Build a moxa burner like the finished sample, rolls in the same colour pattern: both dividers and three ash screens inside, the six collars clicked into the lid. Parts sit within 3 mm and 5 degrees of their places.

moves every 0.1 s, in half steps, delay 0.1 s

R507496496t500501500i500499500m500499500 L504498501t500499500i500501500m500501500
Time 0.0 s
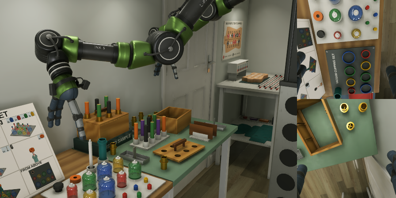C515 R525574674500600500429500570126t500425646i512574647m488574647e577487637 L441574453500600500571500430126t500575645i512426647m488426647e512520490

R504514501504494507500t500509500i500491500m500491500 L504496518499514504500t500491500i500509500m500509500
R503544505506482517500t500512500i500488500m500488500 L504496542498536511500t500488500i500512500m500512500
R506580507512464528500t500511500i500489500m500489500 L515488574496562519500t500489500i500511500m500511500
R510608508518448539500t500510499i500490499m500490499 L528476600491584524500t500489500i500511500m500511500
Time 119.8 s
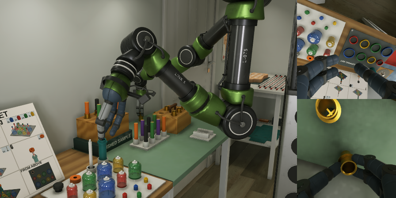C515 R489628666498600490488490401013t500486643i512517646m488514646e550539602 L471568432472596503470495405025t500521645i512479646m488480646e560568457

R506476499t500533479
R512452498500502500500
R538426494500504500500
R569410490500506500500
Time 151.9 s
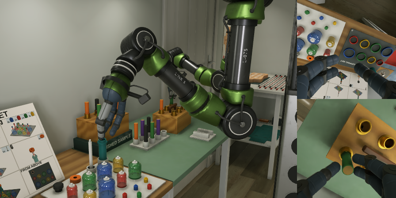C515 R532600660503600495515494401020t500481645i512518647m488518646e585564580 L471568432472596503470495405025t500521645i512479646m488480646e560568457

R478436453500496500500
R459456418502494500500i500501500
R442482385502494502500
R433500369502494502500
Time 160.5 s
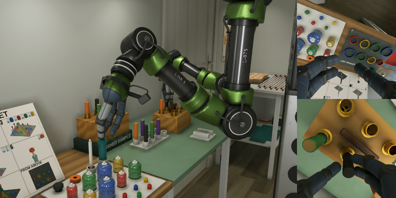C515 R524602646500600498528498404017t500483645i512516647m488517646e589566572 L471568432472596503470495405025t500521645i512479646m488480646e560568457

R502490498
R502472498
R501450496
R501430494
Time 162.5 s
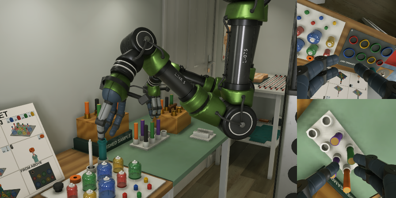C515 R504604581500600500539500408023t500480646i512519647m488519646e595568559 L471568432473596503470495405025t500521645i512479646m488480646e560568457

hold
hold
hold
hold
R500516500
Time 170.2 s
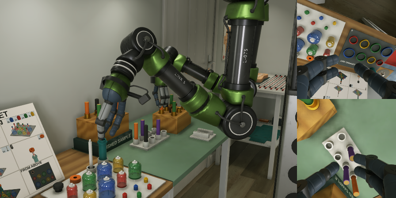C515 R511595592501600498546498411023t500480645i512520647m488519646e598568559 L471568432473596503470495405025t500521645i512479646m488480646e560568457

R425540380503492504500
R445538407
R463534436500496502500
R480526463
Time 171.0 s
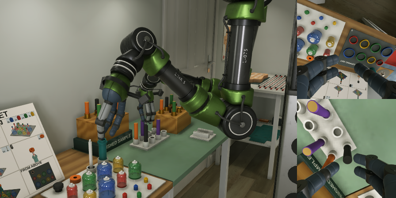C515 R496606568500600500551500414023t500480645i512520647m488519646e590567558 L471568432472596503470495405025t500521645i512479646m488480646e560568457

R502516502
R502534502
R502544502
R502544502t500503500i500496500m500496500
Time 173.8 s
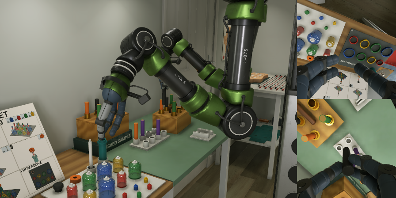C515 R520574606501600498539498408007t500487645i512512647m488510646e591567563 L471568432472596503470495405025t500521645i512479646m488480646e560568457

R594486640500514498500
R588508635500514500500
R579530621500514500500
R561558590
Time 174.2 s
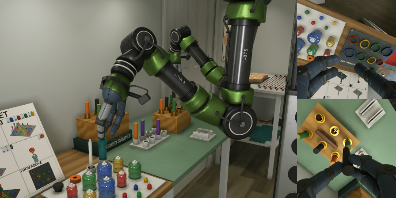C515 R533573628501600497532497405007t500487645i512512647m488510646e591567567 L471568432472596503470495405025t500521645i512479646m488480646e560568457

R540578557502506500500
R522580528
R511568512
R505544505
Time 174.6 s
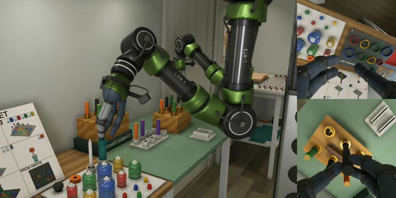C515 R539583637501600497528497404007t500487645i512512647m488510646e595567566 L472568432472596503470495405025t500521645i512479646m488480646e560568457

hold
R502510500
hold
hold
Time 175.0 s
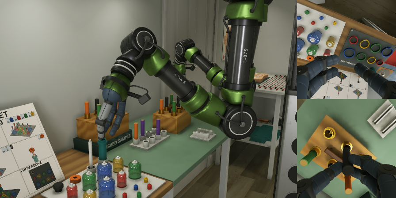C515 R540588638501600497528497404007t500487645i512512647m488510646e597567564 L471568432472596503470495405025t500521645i512479646m488480646e560568457

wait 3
R502500498500500498500
R502502498
R502504498499500496500
R502508498
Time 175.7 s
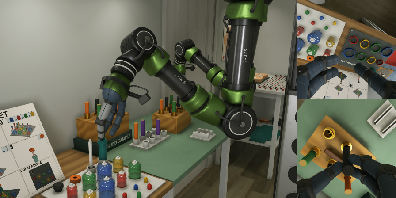C515 R540588638502600497528497404007t500487645i512512647m488510646e597568564 L471568432472596503470495405025t500521645i512479646m488480646e560568457

R502518500
R502528500
R504540499
R504546497
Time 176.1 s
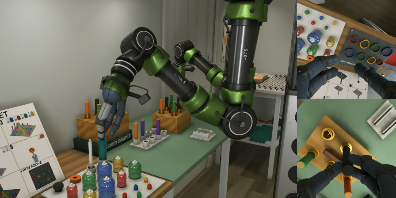C515 R540590637503600497528496404007t500487645i512512647m488510646e597568564 L471568432472596503470495405025t500521645i512479646m488480646e560568457

R504552497
R502554498i500488495
R502548500
R502540500
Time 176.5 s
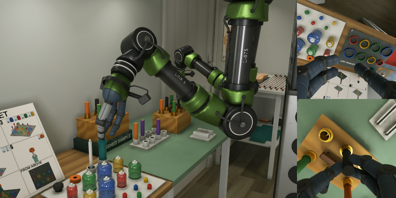C515 R540597637503600497528496404007t500487644i512512646m488510646e599568562 L472568432472596503470495405025t500521645i512479646m488480646e560568457

R502528500
hold
hold
hold
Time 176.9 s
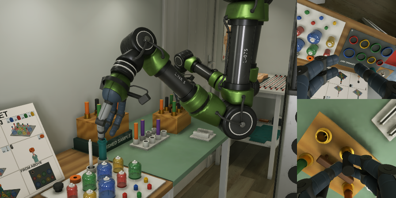C515 R540602637503600497528496404007t500487644i512512646m488510646e599568561 L471568432473596503470495405025t500521645i512479646m488480646e560568457

R504502499t500509497i500491497m500493498
R504500499t500503499i500497499m500498499
Rt500499500i500501500m500501500
Rt500498500i500502500m500502500
Rt500497500i500503500m500503500
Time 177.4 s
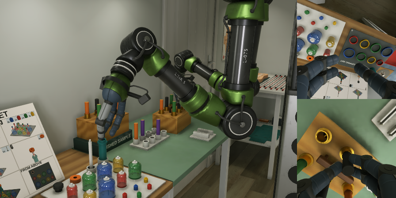C515 R540602637503600497528496404010t500486645i512513647m488512646e599568561 L471568432473596503470495405025t500521645i512479646m488480646e560568457

Rt500496500i500504500m500504500
R502498500
Rt500499500
Ri500502500m500503500
Rt500499500
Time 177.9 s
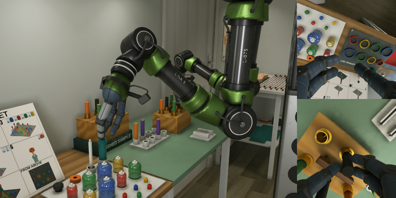C515 R540602637503600497528496404017t500482645i512517647m488516646e600568561 L471568432472596503470495405025t500521645i512479646m488480646e560568457

R502490498
R502474498t500498501
R502450498
R502428498
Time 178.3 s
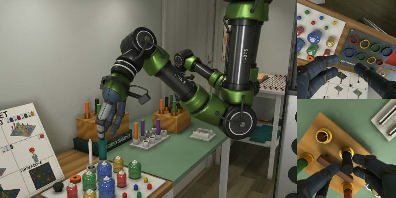C515 R540600637503600497528496404020t500481645i512518647m488518646e599568561 L471568432472596503470495405025t500521645i512479646m488480646e560568457

R484430481t500499500i500501500m500502500
R455454450500498502500
R426484417500496502500
R409506394500494502500i500501500
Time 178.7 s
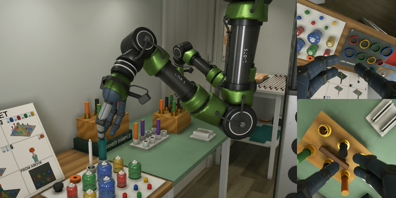C515 R536591634502600497529497404022t500480646i512519647m488519646e597568563 L471568432472596503470495405025t500521645i512479646m488480646e560568457

R399516382500494502500
R396520378500494502500
R394520379500494502500
R394520379500492502500
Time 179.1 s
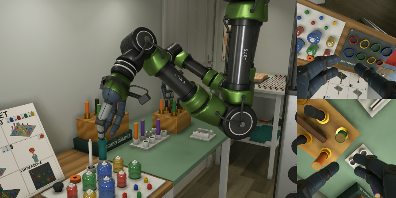C515 R520593616502600498532498405023t500479645i512519647m488519646e596568562 L471568432472596503470495405025t500521645i512479646m488480646e560568457

R394520379
R394520379501492504500
R394520379
R394520379501494504500
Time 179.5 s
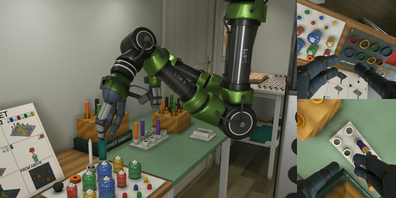C515 R504596597501600499535499406023t500479645i512519647m488519646e590567562 L471568432472596503470495405025t500521645i512479646m488480646e560568457

R401522385500494502500
R414526399500494502500
R436532423
R460538453
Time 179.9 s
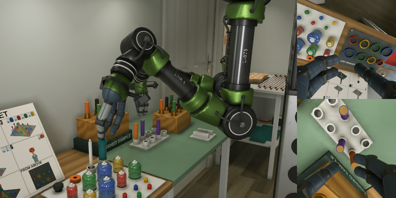C515 R489600580501600500538500408023t500479645i512519647m488519646e580565560 L471568432473596503470495405025t500521645i512479646m488480646e560568457

R481536477
R494524491
hold
hold
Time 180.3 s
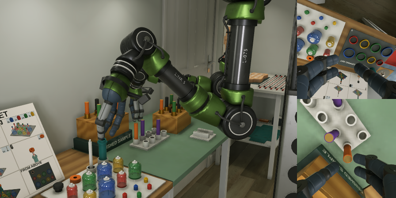C515 R485605576500600500539500408023t500479645i512519647m488519646e576564559 L471568432473596503470495405025t500521645i512479646m488480646e560568457

hold
hold
R504518501
R504534501
R504546501502498500500
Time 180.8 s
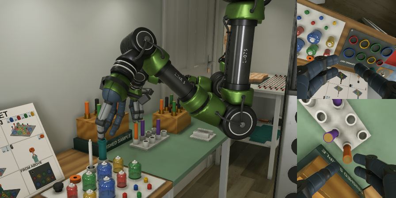C515 R485607576500600500539500408023t500479645i512519647m488519646e577564559 L471568432473596503470495405025t500521645i512479646m488480646e560568457

R504546501t500504500i500495500m500497500
R502534502t500505500m500496500
R502520502500500502500t500505500i500495500
Rt500505500i500494500m500496500
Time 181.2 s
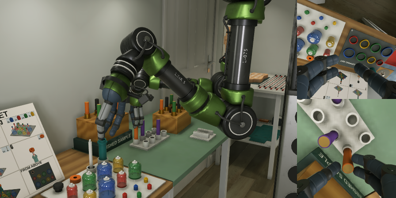C515 R485613576501600500539500408017t500483645i512516647m488517646e578565559 L471568432473596503470495405025t500521645i512479646m488480646e560568457

Rt500505500i500494500m500496500
Rt500505500i500494500m500496500
R502500500t500499500i500500499m500496501
Rt500503498i500496498m500499499
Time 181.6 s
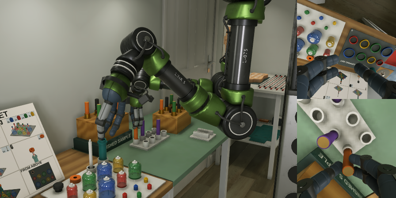C515 R485614576500600500539500408010t500486646i512512648m488514647e578565559 L471568432472596503470495405025t500521645i512479646m488480646e560568457

Rt500509496i500492497m500495498
R502496500t500512495i500491497m500494497
R502476500
R504452501i500491497
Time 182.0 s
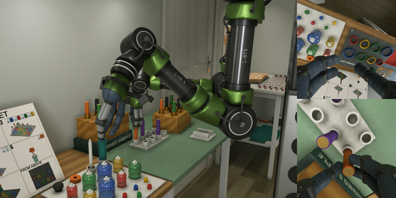C515 R485614576500600500539500408008t500488645i512512647m488513646e578565559 L471568432473596503470495405025t500521645i512479646m488480646e560568457

R504424501t500509497
R505402503
R510382510
R518372521500502498500
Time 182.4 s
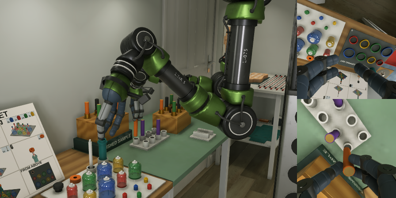C515 R485603576499600500539501408008t500488645i512512647m488513646e577565559 L471568432472596503470495405025t500521645i512479646m488480646e560568457

R540378547500504498500t500510496i500490496m500493497
R564394575498508498500t500511496i500489496m500492497
R590418602498510498500t500512495i500488495m500491496
R604438622498512500500t500513494m500490496
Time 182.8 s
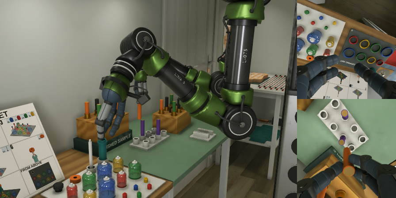C515 R491584583500600500537500407007t500488645i512512647m488513646e576564560 L471568432473596503470495405025t500521645i512479646m488480646e560568457

R612452630500512500500
R615460634500512500500
R617466636500512498500
R617472636500514498500
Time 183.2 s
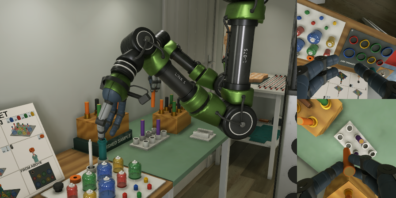C515 R507577603499600499531499405007t500488645i512511647m488513646e582566564 L472568432472596503470495405025t500521645i512479646m488480646e560568457

R618478637500514498500
R618482637500514498500
R619486637500514498500
R618490637500512500500
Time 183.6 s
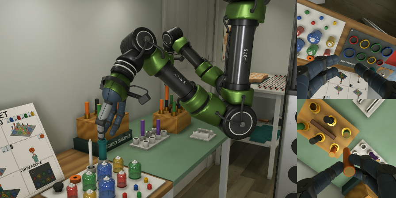C515 R525573625500600497524497403007t500488645i512511647m488513646e587566568 L471568432472596503470495405025t500521645i512479646m488480646e560568457

R615500634500512500500
R609516625500512500500
R585546597502510500500
R558572564
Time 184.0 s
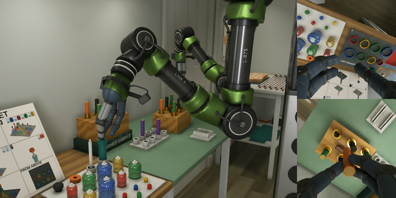C515 R540573643500600497518497402007t500488645i512511647m488513646e589566573 L471568432472596503470495405025t500521645i512479646m488480646e560568457

R531580533
R515572513
R507548505t500509496i500489495m500491496
Rt500507497i500491496m500493497
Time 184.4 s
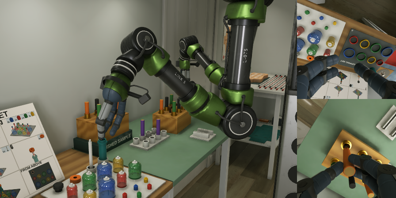C515 R547585652500600497516497401007t500488645i512511647m488513646e593566572 L472568432472596503470495405025t500521645i512479646m488480646e560568457

hold
Rt500508497i500492497
hold
hold
hold
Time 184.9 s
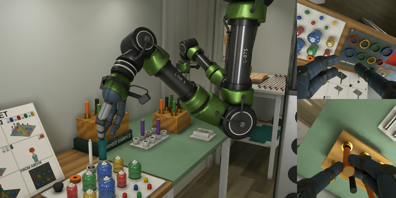C515 R548588652500600497516497401008t500487645i512511647m488513646e594567570 L471568432472596503470495405025t500521645i512479646m488480646e560568457

hold
R500498498
hold
hold
R502498498
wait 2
R504500497500500498500
R505502497
R505504497499500496500
